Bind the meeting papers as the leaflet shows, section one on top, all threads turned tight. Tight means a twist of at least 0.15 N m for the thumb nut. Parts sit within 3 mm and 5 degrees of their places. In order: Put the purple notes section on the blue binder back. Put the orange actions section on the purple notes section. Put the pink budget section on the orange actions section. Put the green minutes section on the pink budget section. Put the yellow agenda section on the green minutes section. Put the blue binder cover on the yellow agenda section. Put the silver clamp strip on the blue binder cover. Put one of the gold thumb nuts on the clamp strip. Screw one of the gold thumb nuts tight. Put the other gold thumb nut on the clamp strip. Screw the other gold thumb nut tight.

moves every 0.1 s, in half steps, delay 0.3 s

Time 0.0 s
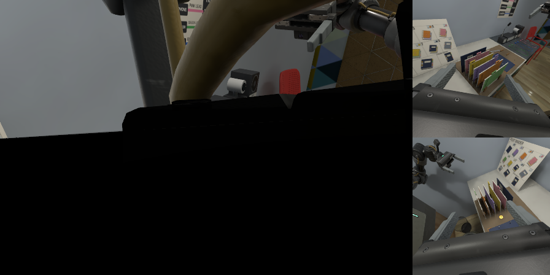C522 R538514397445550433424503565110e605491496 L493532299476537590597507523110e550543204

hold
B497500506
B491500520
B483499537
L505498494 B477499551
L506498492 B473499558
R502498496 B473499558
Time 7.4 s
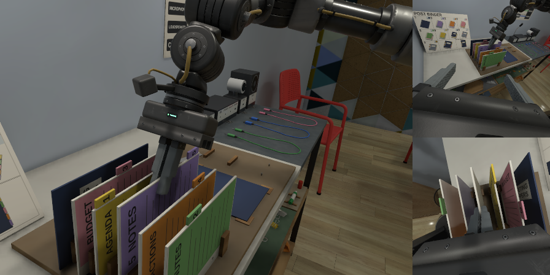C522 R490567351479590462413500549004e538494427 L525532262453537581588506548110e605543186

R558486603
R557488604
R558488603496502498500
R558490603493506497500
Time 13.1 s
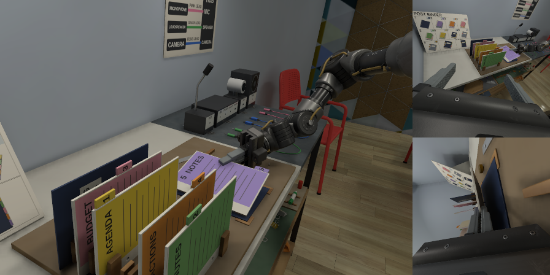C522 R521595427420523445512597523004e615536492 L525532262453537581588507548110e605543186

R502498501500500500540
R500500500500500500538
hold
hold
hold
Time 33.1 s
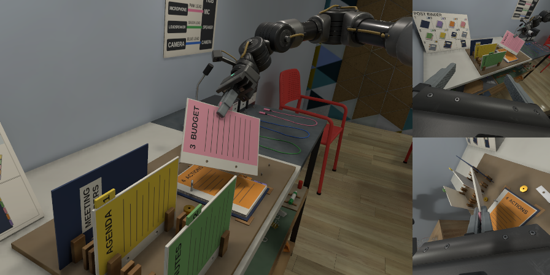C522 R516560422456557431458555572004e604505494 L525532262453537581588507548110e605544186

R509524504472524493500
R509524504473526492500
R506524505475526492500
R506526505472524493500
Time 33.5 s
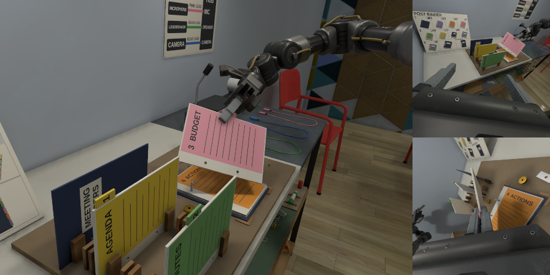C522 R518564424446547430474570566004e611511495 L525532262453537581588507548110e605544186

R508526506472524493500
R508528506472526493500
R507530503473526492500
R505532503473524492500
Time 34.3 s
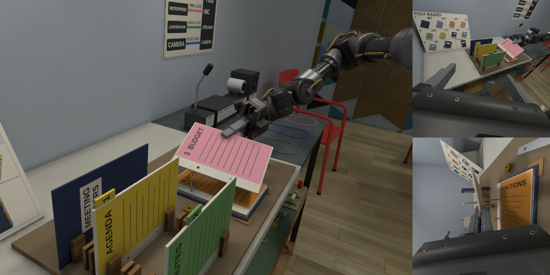C522 R521576426426528439503593538004e618522495 L525532262453537581588507548110e605544186

R500520500
hold
hold
hold
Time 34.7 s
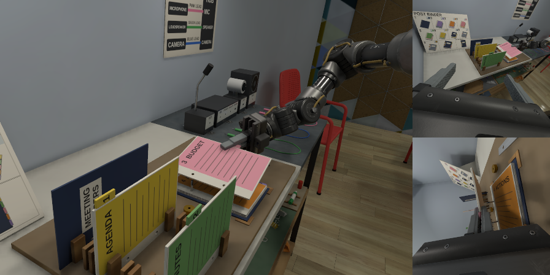C522 R521584427419522446511597523004e616529494 L525532262453537581588507548110e605544186

R502502501
R502506501497500501500e492500498
R502510501
R500510500
R503512499
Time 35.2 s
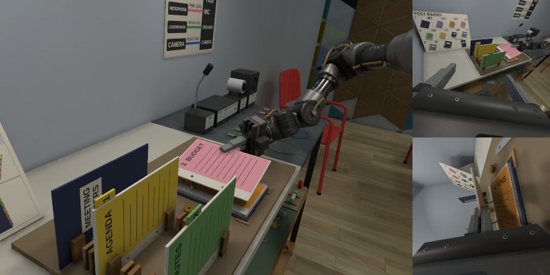C522 R521586427418522447512597522004e616530494 L525532262453537581588507548110e605544186

R501510498
R500510500
R500512500
R500512500
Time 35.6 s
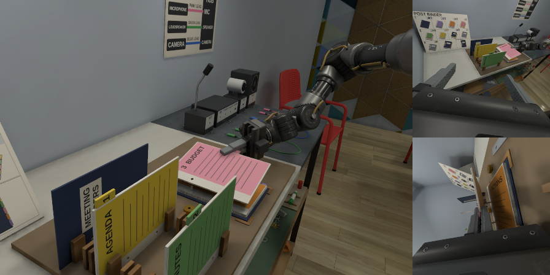C522 R521588427418521447512597521004e614531493 L525532262453537581588507548110e605543186

R500512500
R500510500
R500510500
R500510500
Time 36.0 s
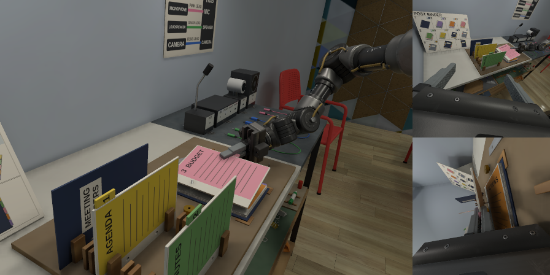C522 R521590427418521446512597521004e613532493 L525532262453537581588507548110e605543186

R500512500
hold
R500504500
hold
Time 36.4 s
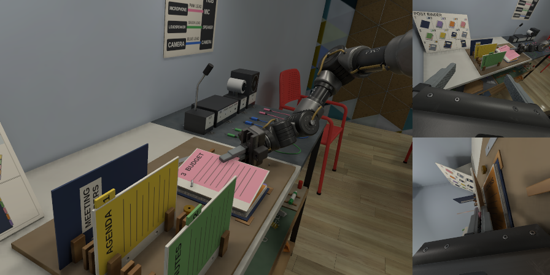C522 R521593427418521447512597521004e612534492 L525532262453537581588507548110e605543186

hold
R502500501500500500532
hold
hold
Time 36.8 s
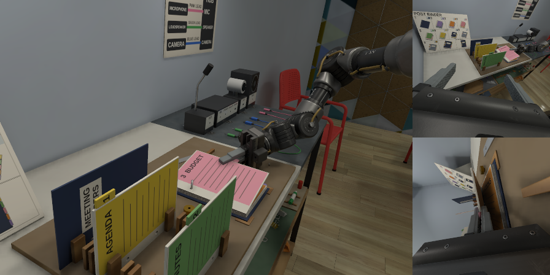C522 R521594427418521447512597521004e612534492 L525532262453537581588507548110e605543186

hold
hold
R506498512
R516496527
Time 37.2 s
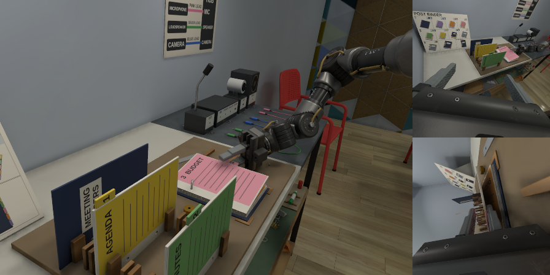C522 R521594427418521447512597521034e612534492 L525532262453537581588507548110e605543186

R524494542
R530492549502498501486
R525478536508492502500
R516458512516484503500
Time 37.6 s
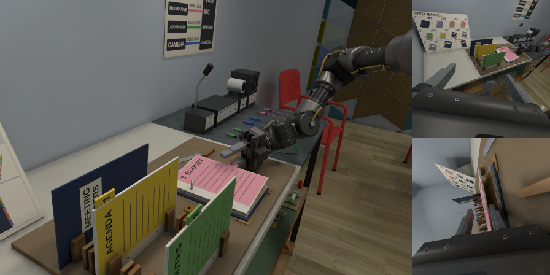C522 R522594429418521447512597521036e614533492 L525532262453537581588507548110e605543186

R509442491522478506500
R507436481525476508500
R507436477528474507500
R506438474528474507500
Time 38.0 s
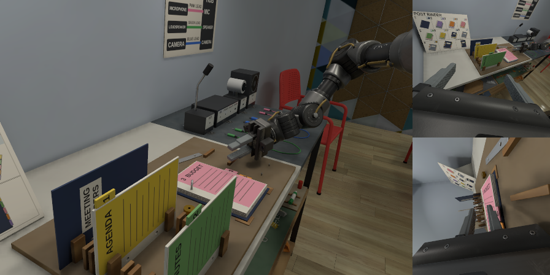C522 R527589437421523443509596527022e622527495 L525532262453537581588507548110e605543186

R505442467528474507500
R502448459528474507500
R500454449526474506500
R498460439526474506500e462482500
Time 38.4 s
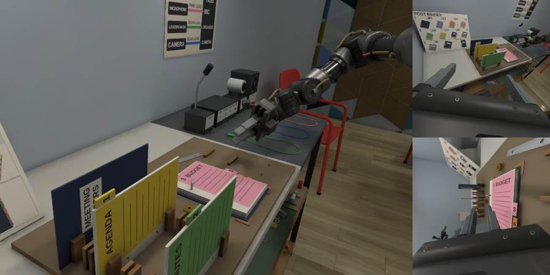C522 R529576432430531435498589545022e627519496 L525532262453537581588507548110e605543186

R496468429528472507500e445478498
R495474422528474507500
R493476417526474506500
R493476417526474506500
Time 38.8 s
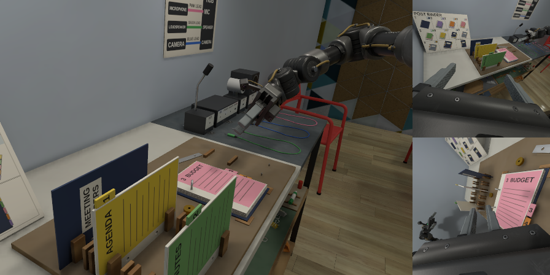C522 R529566422441541431484578560022e623514496 L525532262453537581588507548110e605543186

R493476417528474507500
R493474417528474507500e397456469
R492476419526474506500
R492476419526474506500
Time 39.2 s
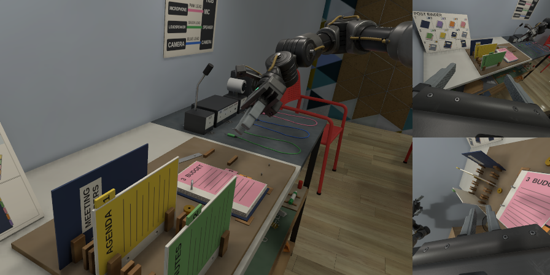C522 R528561405452552430468564570022e607510494 L525532262453537581588507548110e605543186

R492478419528474507500
R489482420528474507500
R484488422527474508500e402440418
R480496426527476508500
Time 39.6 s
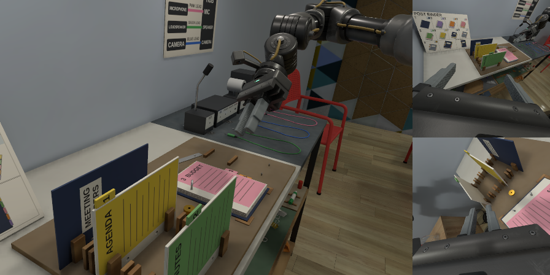C522 R526556388462564433452548573022e586501486 L525532262453537581588507548110e605543186

R474502428528476507500
R472508429526474506500
R468514432526474506500
R465518435528474507500
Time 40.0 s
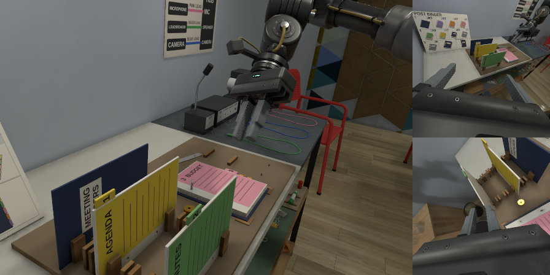C522 R523554371470575440436531570022e565490470 L525532262453537581588507548110e605543186

R463522434527474508500
R463526434527476508500e451476384
R463540438523480507500e457492389
R467562443515484505500e461522404
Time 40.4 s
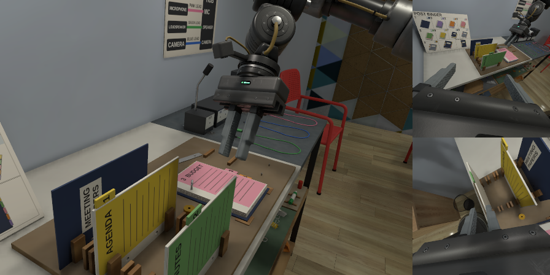C522 R516556357477584451422515561022e550483448 L525532262453537581588507548110e605543186

R475572455510490502500
R482562472
R491538487
hold
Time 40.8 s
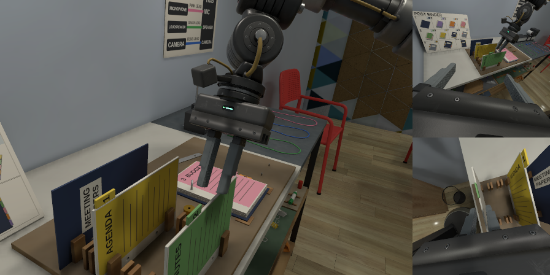C522 R509565343480590462413502550022e540482426 L525532262453537581588507548110e605543186

R502502501
hold
hold
R500500500500500500478
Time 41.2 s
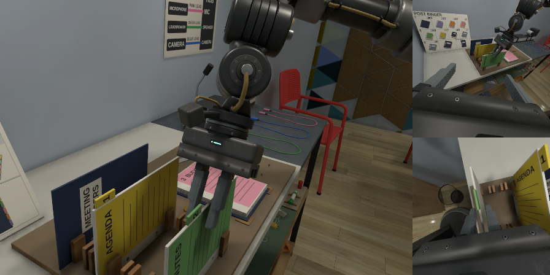C522 R506574339480591464412500548022e537488419 L525532262453537581588507548110e605543186

hold
hold
hold
R499494502
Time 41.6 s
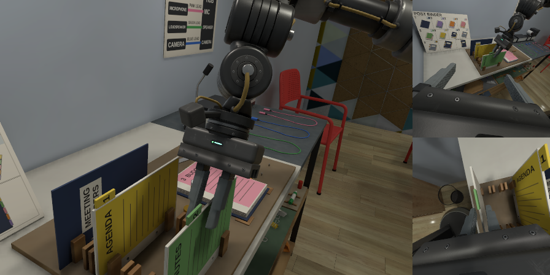C522 R507574339480591464413500549020e537488420 L525532262453537581588507548110e605543186

R502472505
R507448514
R521434534
R533432557
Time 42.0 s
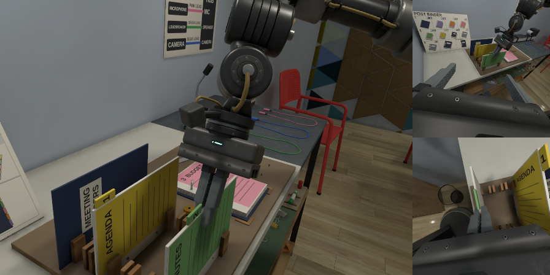C522 R507574340480591464413500548004e537488420 L525532262453537581588507548110e605543186

R544450581
R551472593
R555486599e551484597
R555488599e558484596
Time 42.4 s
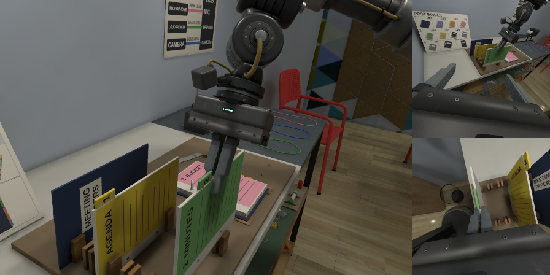C522 R510562346480591464413500549004e542479428 L525532262453536581588506548110e605543186

R555490599498502499500e565494597
R553490598496504498500e573504603
R546494599489510495500e584520608
R534494596481518493500
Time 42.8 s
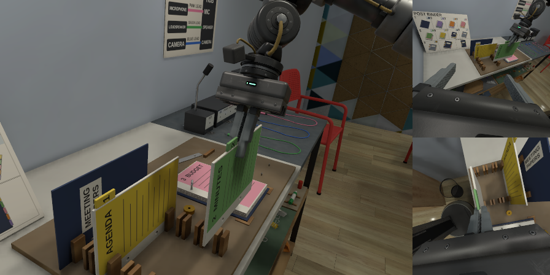C522 R521557366480591463413500549004e552475447 L525532262454537581588506548110e605544186

R522498584475522492500
R514500573473524492500
R508500563473524492500
R504500557475526492500
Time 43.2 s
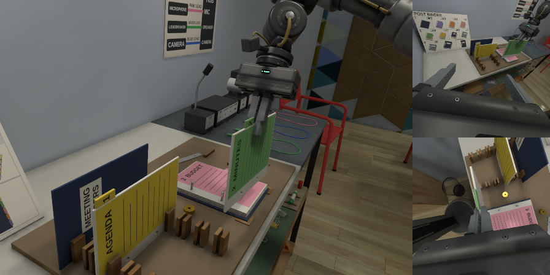C522 R530555386479588458417506555004e569479470 L525532262453536581588507548110e605543186

R502502552475526492500
R501504549473526492500
R498506546472524493500
R496510540474524494500
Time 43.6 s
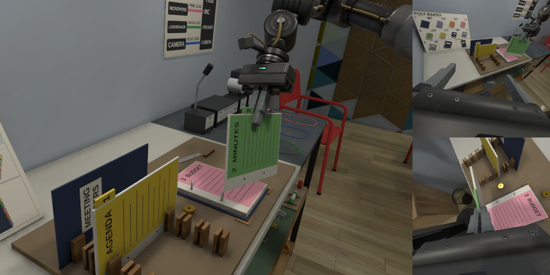C522 R532555400475580446428522566004e588490486 L525532262453537581588507548110e605543186

R495512533475526492500
R493514528473526492500
R492516525472526493500
R491518524472526493500
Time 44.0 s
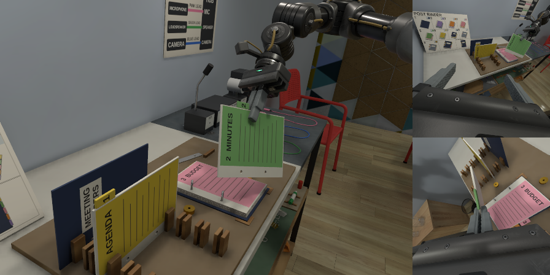C522 R532557409468570436442539572004e602499493 L525532262453537581588507548110e605543186

R490520522473524492500
R489522519473524492500
R489522515474526494500
R489522515474526494500e521518503
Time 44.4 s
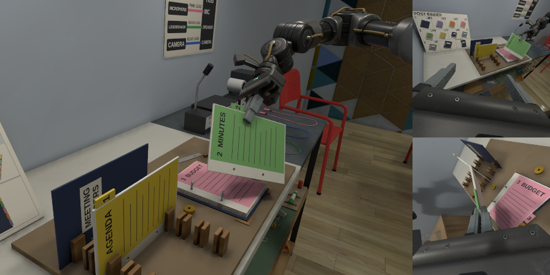C522 R530560415459559430459556572004e612506495 L525532262453537581588507548110e605543186

R488524516473526492500e511518501
R488524516473524492500e511518501
R488526516472524493500
R488524516474526494500
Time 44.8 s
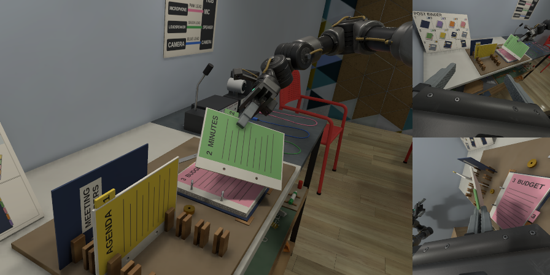C522 R528565418449548428475571565004e617511496 L525532262453537581588507548110e605543186

R488526516473526492500
R488526516473526492500
R489530515472524493500
R490532513472526493500
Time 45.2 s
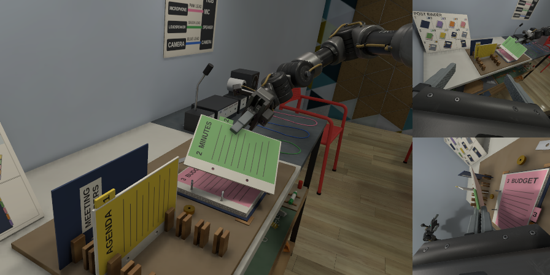C522 R525570422439537430490584553004e618515496 L525532262453537581588507548110e605543186

R490538513474526494500
R493544510477524493500
R495542506480518495500
R496534503486512496500
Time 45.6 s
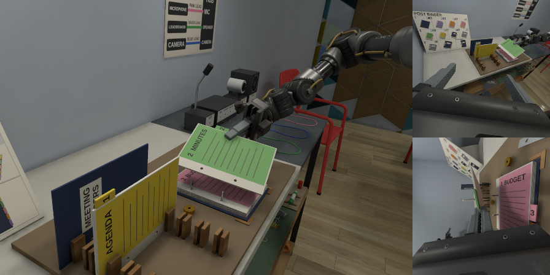C522 R522576425428527436503593536004e617521495 L525532262453537581588507548110e605543186

R500518500492506498500
hold
hold
R500500500
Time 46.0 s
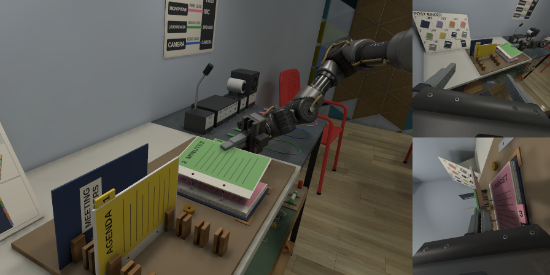C522 R521585427421522443511597522004e615528494 L525532262453537581588507548110e605543186

hold
hold
R500504500
R502508501
R502512501
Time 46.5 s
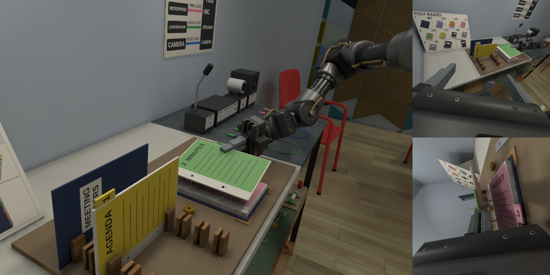C522 R521586427421521443511597520004e614529494 L525532262453537581588507548110e605543186

R500512500e489500499
R501510498
R500512500
R500512500
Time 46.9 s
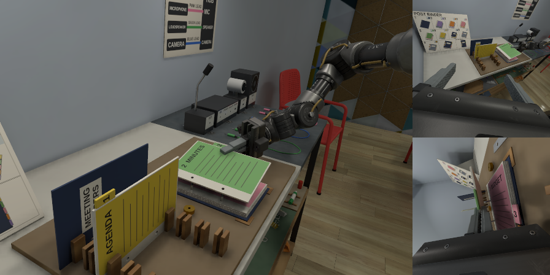C522 R521587427421521443511597521004e614530493 L525532262453537581588507548110e605543186

R500512500
R500512500
R500510500
R500510500
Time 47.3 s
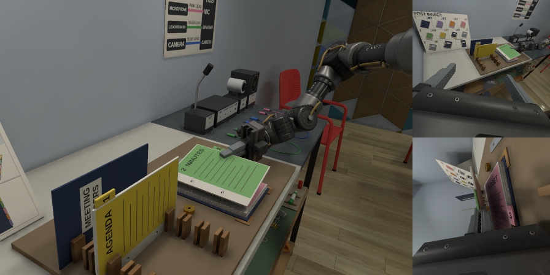C522 R521590427421521443511597520004e612530493 L525532262453537581588507548110e605543186

R500512500
hold
hold
R500500500
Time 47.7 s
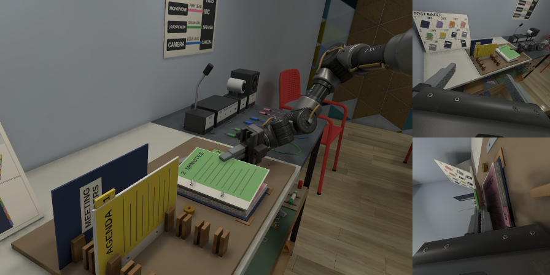C522 R521592427421521443511597520004e611532492 L525532262453537581588507548110e605543186

hold
hold
R500500500500500500530
hold
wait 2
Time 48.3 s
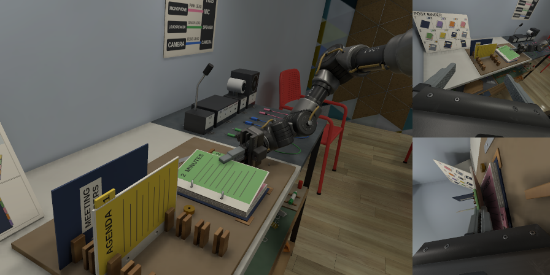C522 R521593427421521443511597520004e611533492 L525532262453537581588507548110e605543186

hold
hold
R504500506
R512498521
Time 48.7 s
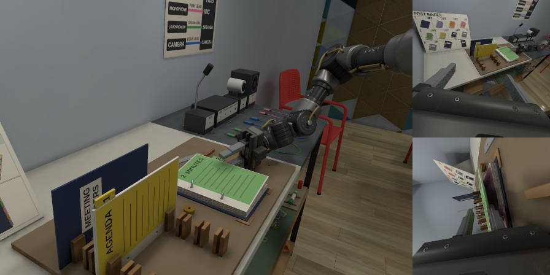C522 R521593427421521443511597521034e611533492 L525532262453537581588507548110e605543186

R522496537
R529492547
R526484543504496502488
R516468523512488503500
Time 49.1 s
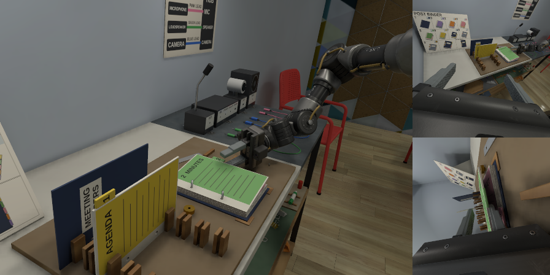C522 R523593429421521443511597520034e612532492 L525532262453537581588507548110e605543186

R507450503520482505500
R502438490525478508500
R501436483527474508500
R497440479527474508500
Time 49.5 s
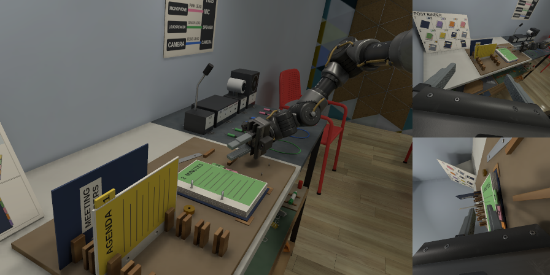C522 R527588436423523440508596526022e620527495 L525532262453537581588507548110e605543186

R491442476527474508500
R486446469527474508500
R482452463528474507500
R477460456528476507500e454474498
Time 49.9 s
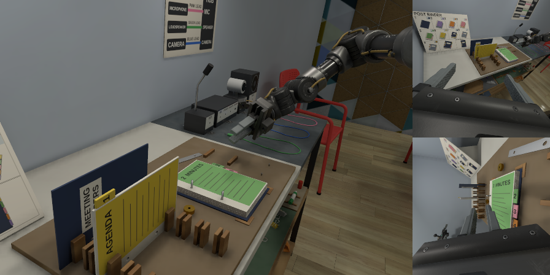C522 R527576433433531433497589545022e624518496 L525532262453537581588507548110e605543186

R471464449525476508500e438472495
R466470442527474508500
R461474437528474507500
R459476436527476508500
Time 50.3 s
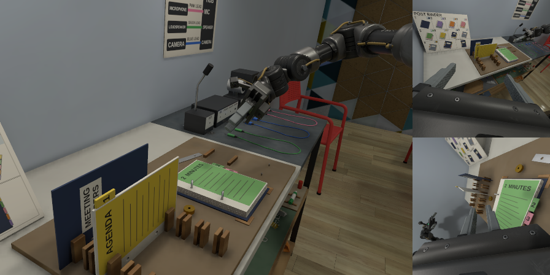C522 R523566424443541429482578559022e619513496 L525532262453537581588507548110e605543186

R459476436527476508500
R459476436527476508500
R460474435527474508500
R460476435527474508500e410446453
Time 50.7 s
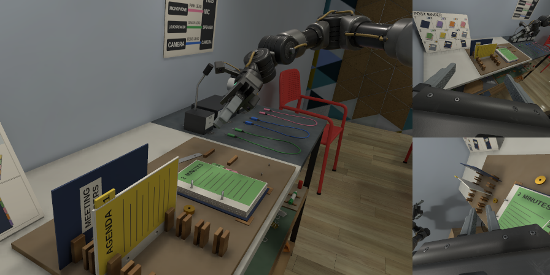C522 R515561412453552428466564569022e602508493 L525532262453537581588507548110e605543186

R459478436528476507500
R459482436528476507500
R462486435527476508500
R461492437527476508500
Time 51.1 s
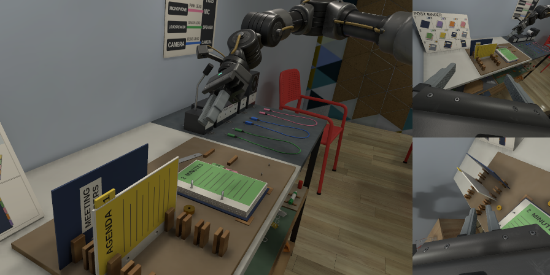C522 R508556400462562431451550572022e583499485 L525532262453537581588507548110e605543186

R461498437527476508500
R462506435527476508500
R461512433527476508500
R463518434527476508500
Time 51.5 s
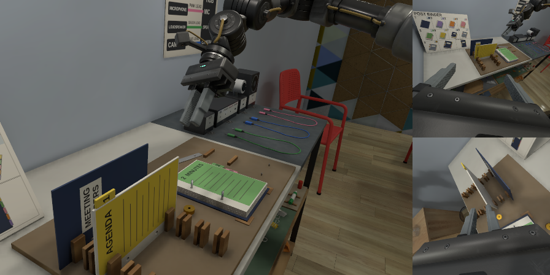C522 R498553385471574439435531569022e566489471 L525532262453537581588507548110e605543186

R463522434527476508500e443472396
R463524434527476508500
R462532435525476508500
R465554439519482507500
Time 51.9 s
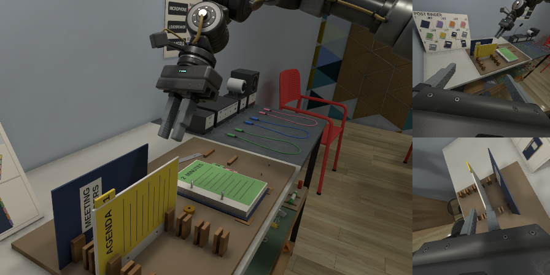C522 R490557371476583450422514561022e552483451 L525532262453537581588507548110e605543186

R470570451511490505500
R480566468505496503500
R488548483
R496524494
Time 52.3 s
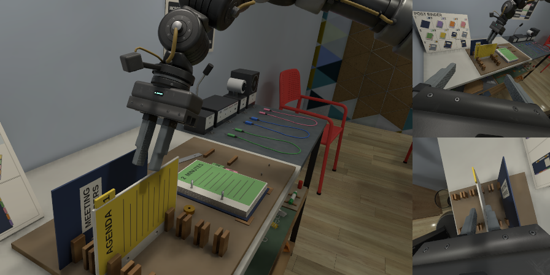C522 R483566357479589460413501549022e541482429 L525532262453537581588507548110e605543186

R501506498
hold
hold
R500500500500500500478
